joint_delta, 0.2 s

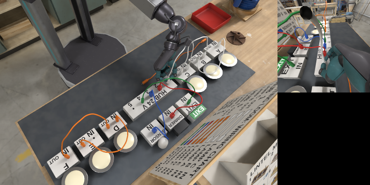R joints 13 76 203 -47 -66 146, 751 -302 62, 56 -29 -77, -60 -79 -14, 0, tips 17 37 104, 19 58 103, 7 32 70, -7 28 65, -17 29 61. Torso joints 685. Base. Camera 847 -764 769, -22 43 -87, 88 48 1

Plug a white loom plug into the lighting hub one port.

R500497501499501502501t502515490i503486491m500500500r499500498l502501502 B500500500
